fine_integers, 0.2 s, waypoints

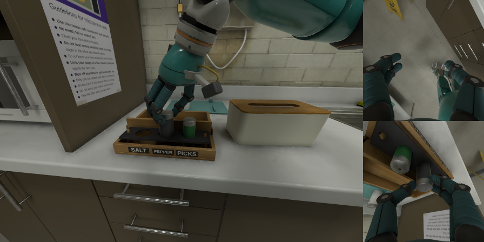R 433 -180 969, 46 9 -89, -17 98 1, 26, tips 0 -22 145, 12 21 146, -12 22 147. L 301 379 1113, 26 7 -96, 18 -98 -2, 90, tips 0 54 145, 12 -53 146, -12 -53 147. Base. Head -34 24. Camera 185 -52 1074, 76 -51 -41, -56 -83 0
43307,-17987,96947,-2284,26508,700,2627,0,-2178,14482,1151,2127,14618,-1152,2193,14665,30136,37902,111277,-30554,-2700,-4203,9013,0,5429,14531,1151,-5287,14621,-1151,-5302,14651,0,0,0,-5934,4188

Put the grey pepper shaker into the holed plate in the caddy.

43337,-17974,95440,-2284,26444,667,1179,0,-621,13906,1151,978,14264,-1152,793,14165,30144,37950,111232,-30534,-2668,-4232,9071,0,5483,14545,1151,-5314,14616,-1151,-5310,14620,64,-21,0,-5856,4188
